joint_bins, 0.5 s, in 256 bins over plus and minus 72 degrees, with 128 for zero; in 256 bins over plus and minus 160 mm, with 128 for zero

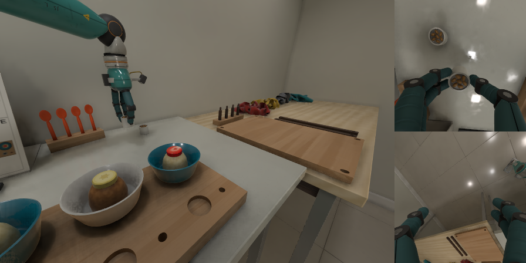R joints 62 135 -38 114 -62 89 70, 272 -502 347, 20 -17 -97, -47 85 -25, 112, tips 0 -65 145, 12 64 147, -12 63 147. L joints 88 70 -86 73 -78 79 -96, 536 389 91, 1 -1 -100, -45 -90 0, 29, tips 0 23 145, 12 -22 146, -12 -23 147. Torso joints 487. Base. Head 19 22. Camera 196 31 222, 87 31 -38, 33 -94 0

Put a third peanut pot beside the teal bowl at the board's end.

128 128 128 128 128 128 128 228 128 128 128 128 128 128 128 128 128 141 134 132 160 131 137 187 28 128 127 127 128 129 128 128 129 128 128 128 128 128 128 128
